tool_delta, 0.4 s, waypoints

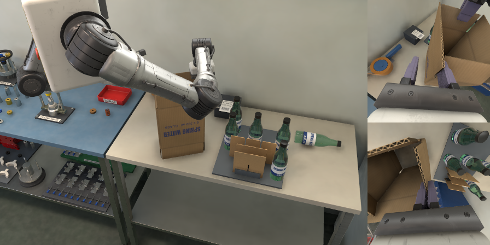R 54 834 1195, 2 100 1, 99 -2 14, 3. L -151 850 1258, 87 47 14, 17 -1 -99, 44. Base. Camera 2039, -2 66 75, 100 3 0

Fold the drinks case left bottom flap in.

R501497500503501497540 L490498522501500500499 B500500500
